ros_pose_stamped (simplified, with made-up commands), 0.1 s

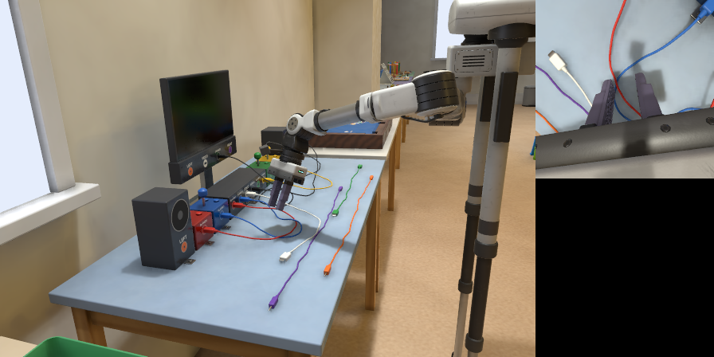R 670 323 95, 26 34 -91, 81 -59 1, 28. Base. Camera 301 1341 500, 34 -89 -29, -94 -34 -6
pose: {position: {x: 0.6696, y: 0.3227, z: 0.0949}, orientation: {x: -0.869, y: -0.443, z: -0.196, w: 0.096}}
gripper: {position: 0.0279}
base: {forward: 0.0000, left: 0.0000, turn_left: 0.000}

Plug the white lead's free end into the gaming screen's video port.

pose: {position: {x: 0.6444, y: 0.3629, z: 0.0919}, orientation: {x: -0.826, y: -0.520, z: -0.184, w: 0.117}}
